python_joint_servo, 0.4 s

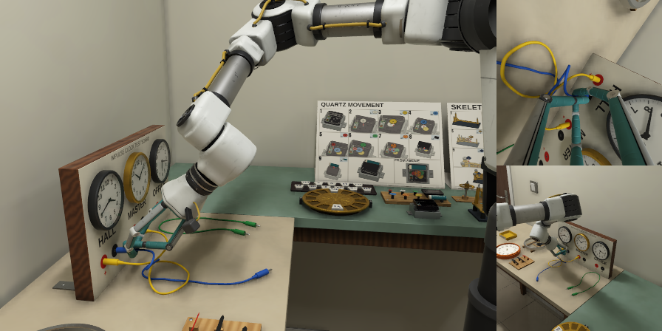R joints 93 31 -123 100 -145 59 -76, 659 -143 56, 69 -8 -72, 71 -8 70, 9, tips 0 16 189, 1 -8 194, -2 -8 195. Torso joints 455. Camera 405 567 433, 3 -96 -27, -100 -3 0
arm.servo_j([1.631, 0.544, -2.143, 1.748, -2.535, 1.028, -1.330])
arm.gripper.move(0.009)
arm.move_thumb(0.000, 0.016, 0.189)
arm.move_index(0.001, -0.008, 0.194)
arm.move_middle(-0.002, -0.008, 0.195)
torso.move(0.455)

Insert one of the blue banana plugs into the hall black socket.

arm.servo_j([1.636, 0.541, -2.139, 1.708, -2.524, 1.000, -1.354])
arm.gripper.move(0.000)
arm.move_thumb(0.000, 0.000, 0.197)
arm.move_index(-0.001, 0.014, 0.198)
arm.move_middle(0.002, 0.013, 0.197)
